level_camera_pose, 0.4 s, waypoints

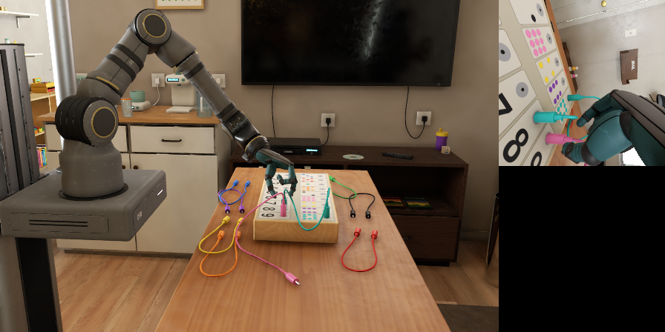R 79 357 1071, 3 82 -57, 97 -15 -17, 16, tips 13 19 104, 13 60 105, 5 36 62. Base. Camera 465, 0 26 97, 100 0 0
R520589518503582443597485483016t500500500i500500500m500500500 B500500500

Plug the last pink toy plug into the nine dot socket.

R520567517498599490596500474016t500499501
